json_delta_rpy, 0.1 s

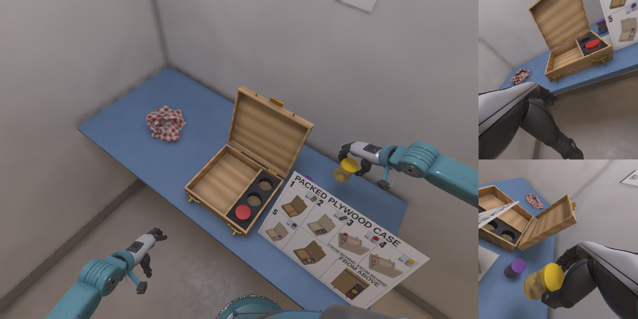R 508 -334 258, 9 -7 -99, 92 40 6, 49, tips 15 13 124, 22 78 125, 4 75 125. L 365 324 92, -9 -15 -98, -93 36 3, 96, tips 15 12 123, 21 -106 124, 4 -106 125. Base. Camera 165 136 922, 52 -14 -84, -17 -98 6

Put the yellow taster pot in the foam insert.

{"right": {"position": {"x": 3.8, "y": 20.4, "z": 12.9}, "grip": 0.36}}
